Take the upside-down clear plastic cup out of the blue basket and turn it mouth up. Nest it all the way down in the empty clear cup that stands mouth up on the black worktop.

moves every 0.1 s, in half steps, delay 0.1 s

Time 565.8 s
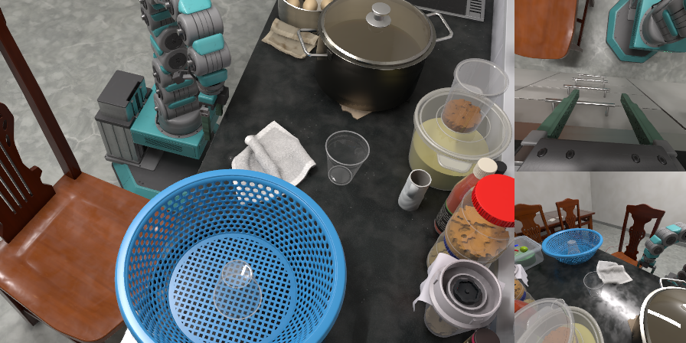C555 R476770478500600500528500596080e449698531

hold
R500494500
R500482500e500482500
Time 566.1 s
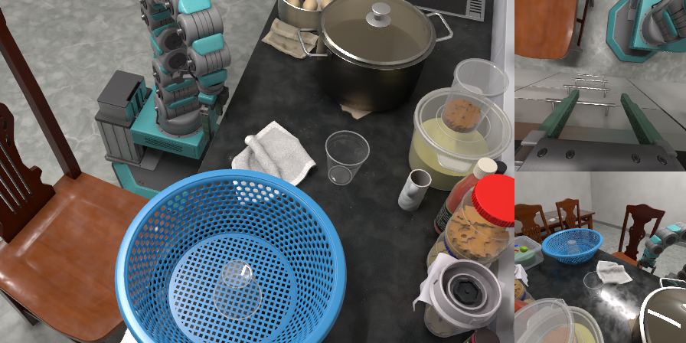C555 R476770478500600500528500596080e449697531

R500466500e501464499
R500454500e501456499
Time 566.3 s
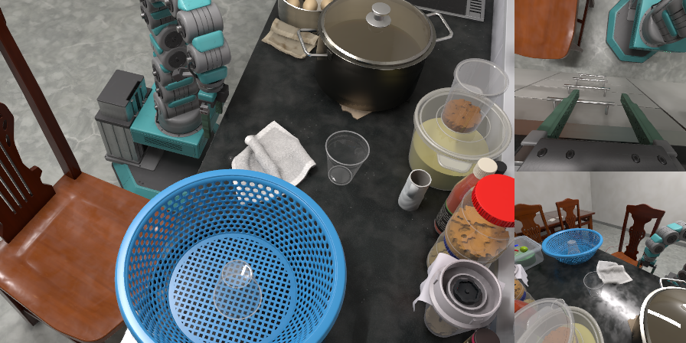C555 R476766478500600500528500596080e449694531

R500448500e500456500
R500452500e500458500
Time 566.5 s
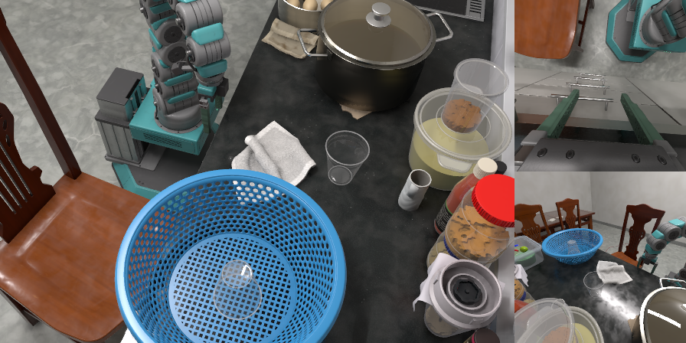C555 R476760477500600500528500596080e449689531

R500462500e501460499
R500462500e501460499
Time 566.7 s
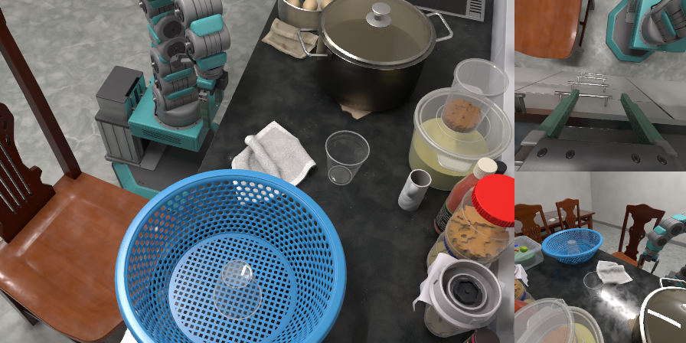C555 R476756477500600500528500596080e449684531

R500460500e500460500
R500464500e500462500
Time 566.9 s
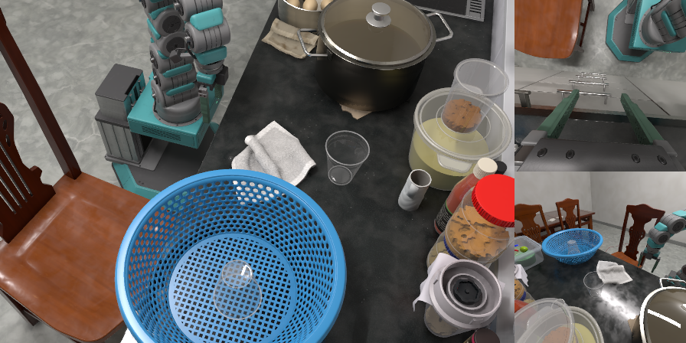C555 R476751477500600500528500596080e449680531

R500478500e500468500
hold
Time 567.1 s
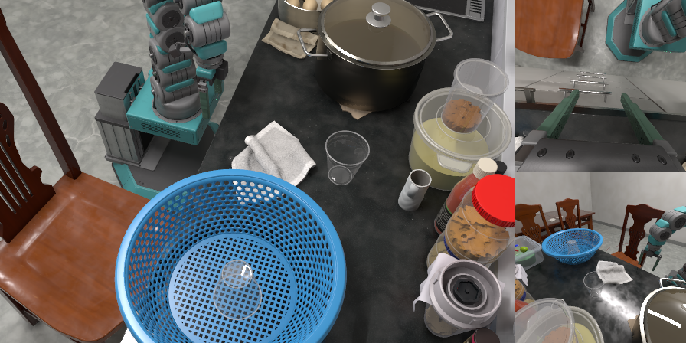C555 R476748478500600500528500596080e449676531

hold
hold
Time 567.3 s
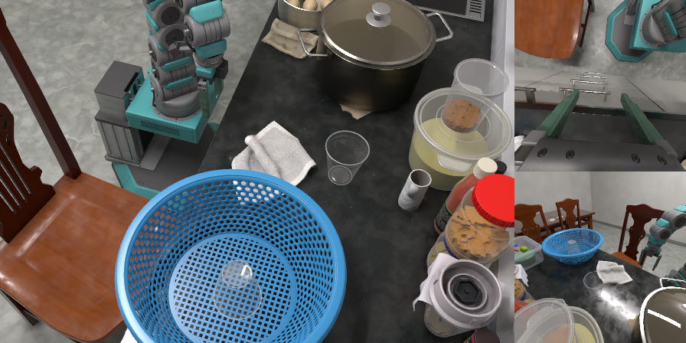C555 R476749478500600500528500596080e449676531

hold
hold
R498496496500504497500
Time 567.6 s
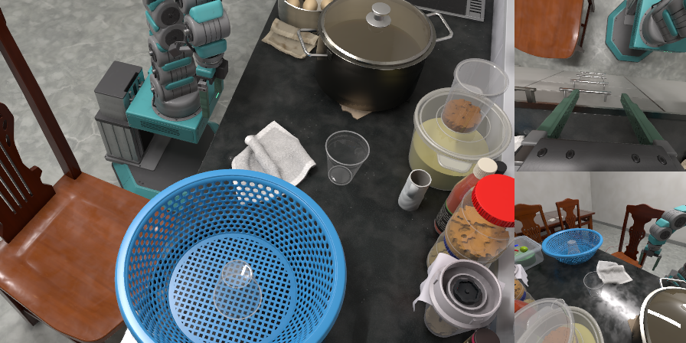C555 R476748478500600500528500596080e449676531

R498490493501508496500
R497482489501514493500
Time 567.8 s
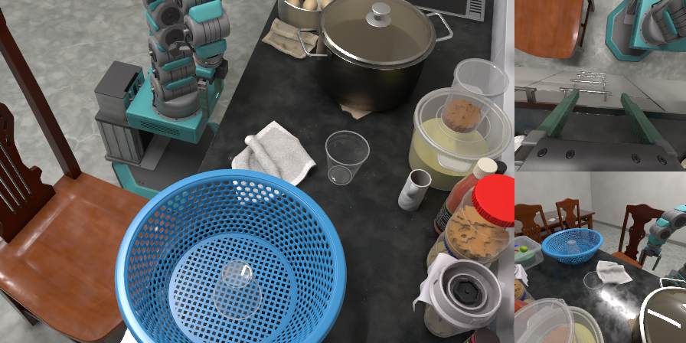C555 R476748477501600500530500595080e448675530

R496474486499522489500
R495470482501528484500
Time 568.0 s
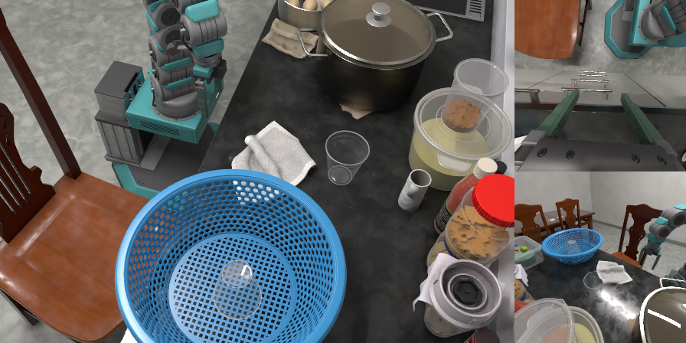C555 R476746475505600500536498593080e446675529

R495468479502532483500
R497468476501532484500
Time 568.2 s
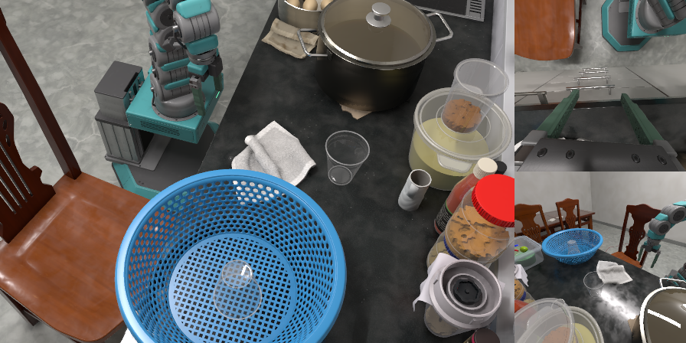C555 R475742473511599500547495588080e442674528

R501470474501532484500
R504472471503534484500
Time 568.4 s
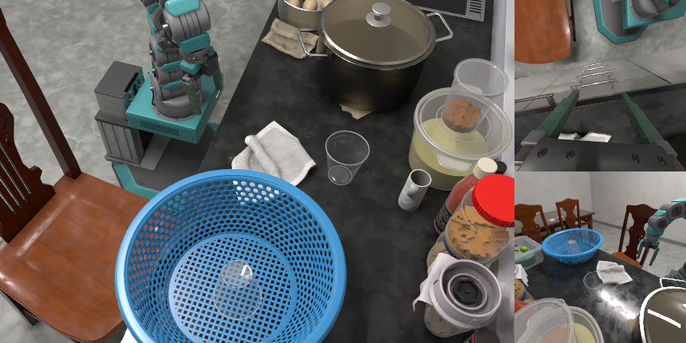C555 R475738471517599498557492582080e440674527

R504474471503534484500
R507476471503532484500
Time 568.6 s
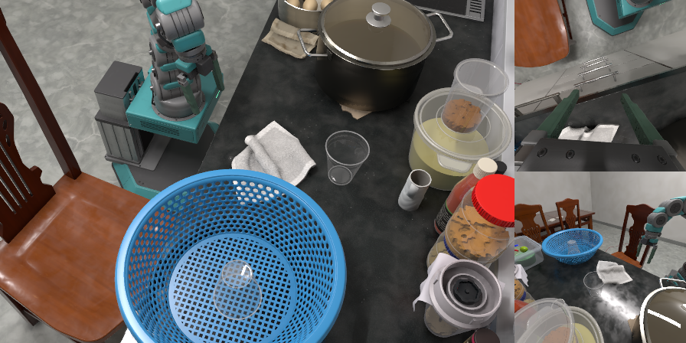C555 R476736467522597497567487573080e439674525

R507474468503532484500
R508474467503534484500
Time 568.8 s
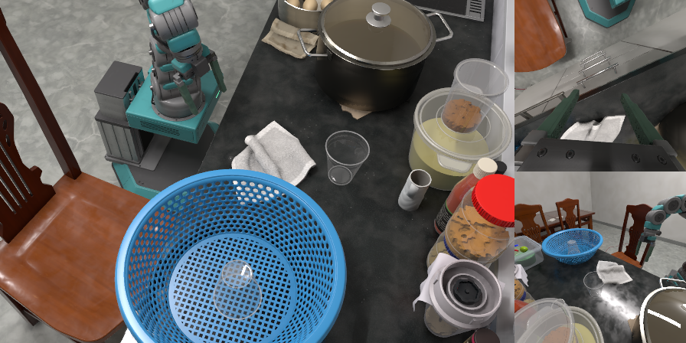C555 R476733464528596496574481564080e437674523

R511476467505534486500
R511478467506532484500
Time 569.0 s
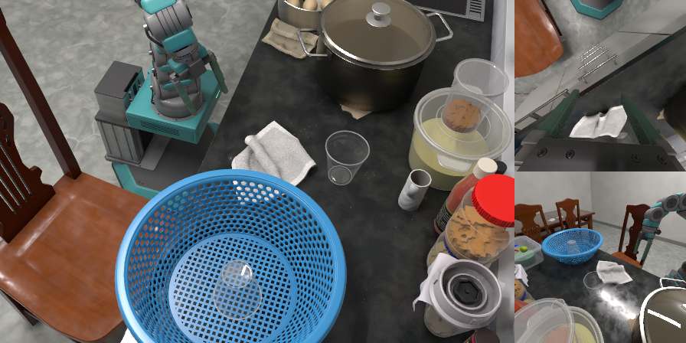C555 R477730460533594493581476554080e436674521

R510478466506532484500
R510474466506532484500
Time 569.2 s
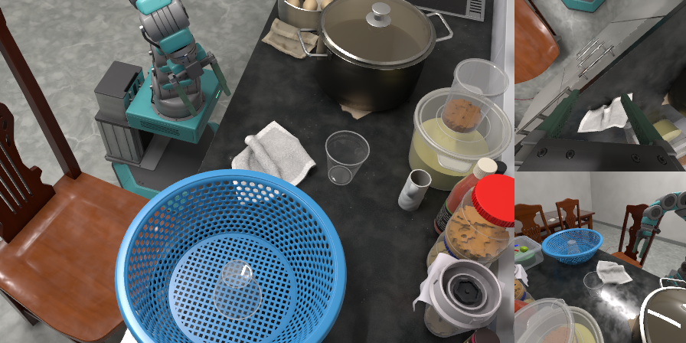C555 R478728457537592492585470542080e435675518

R510472466508532485500
R510474466508532485500
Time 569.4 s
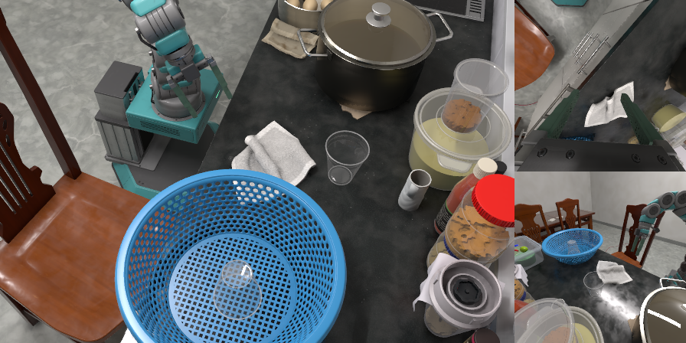C555 R479724453541590489588464531080e435675515

R511476464509532484500
R511474464509532484500
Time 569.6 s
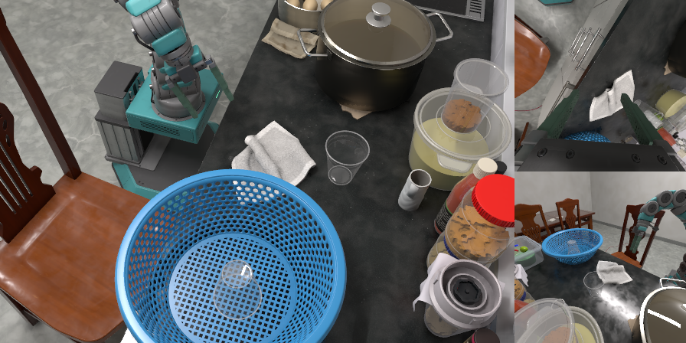C555 R480722449545588487589458518080e434675513

R512474463509532484500
R511474464509532484500
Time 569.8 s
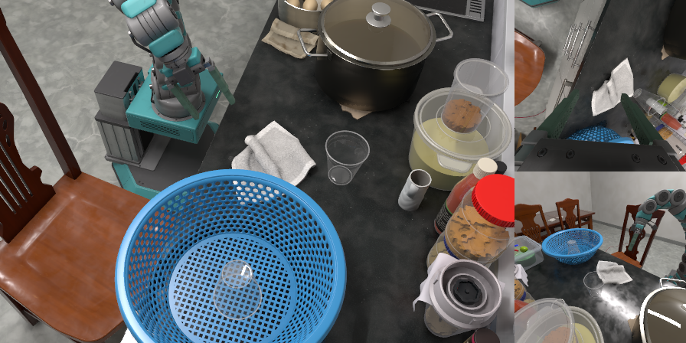C555 R482719444548586485588452505080e434676510

R509472463511532485500
R509472463511530485500
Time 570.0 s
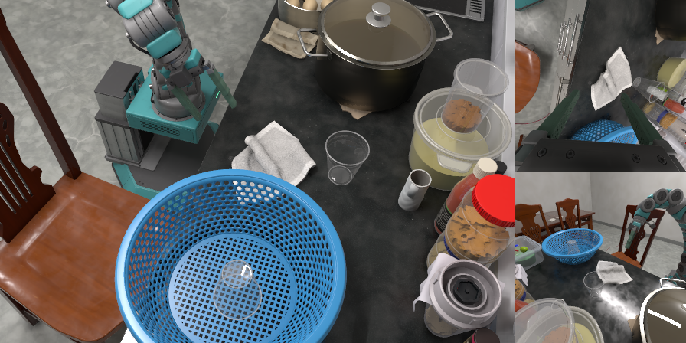C555 R483716440551584482584447492080e434676507

R509474463510530482500
R509474463510532482500
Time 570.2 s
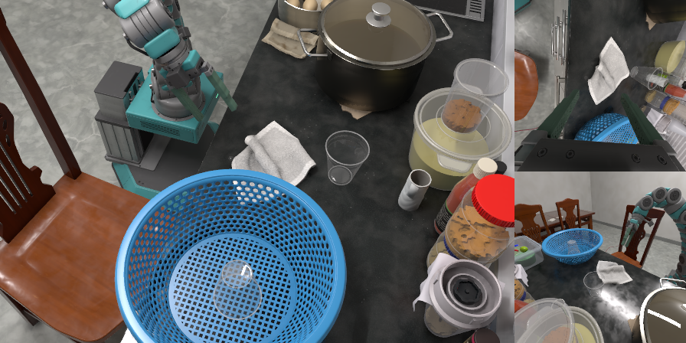C555 R484713436554582480580443480080e434677504

R509472463510532482500
R509474463512530484500
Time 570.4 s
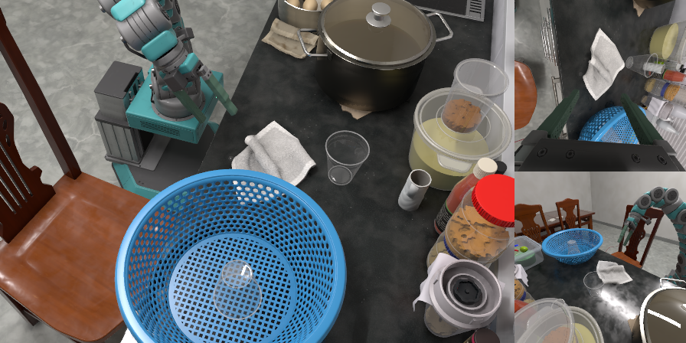C555 R485710431556579476572439468080e434678501

R507478463512530484500
R506478460510530482500
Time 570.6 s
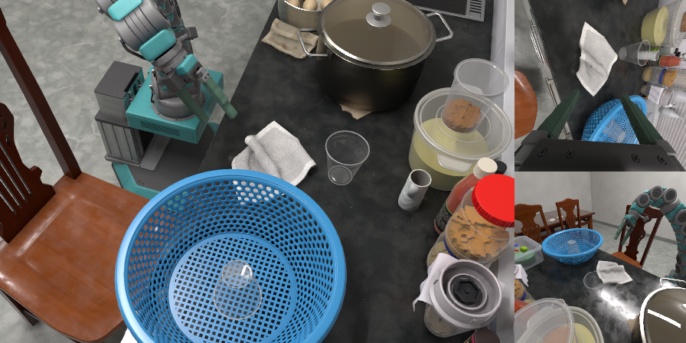C555 R485707427558577474564437457080e434679498

R505476461510530482500
R507478463510530482500
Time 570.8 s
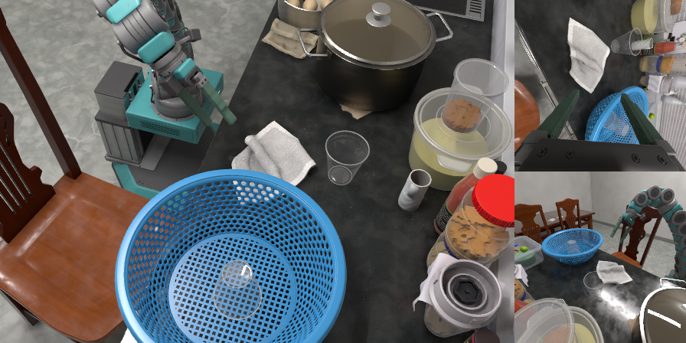C555 R486705422560574470554435447080e435680495

R507480463512530481500
R505482461512530481500
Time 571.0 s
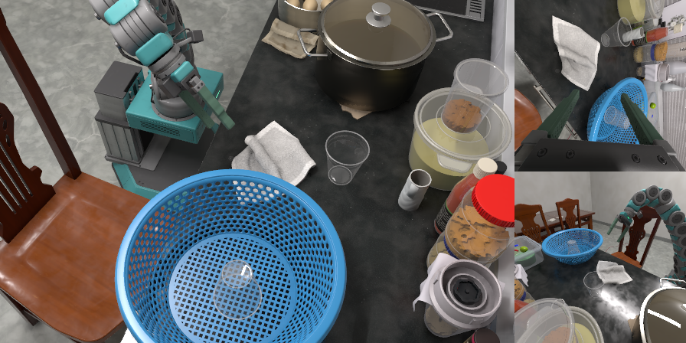C555 R487702418561572466543434438080e435681493

R504484460509530481500
R504484460509530481500
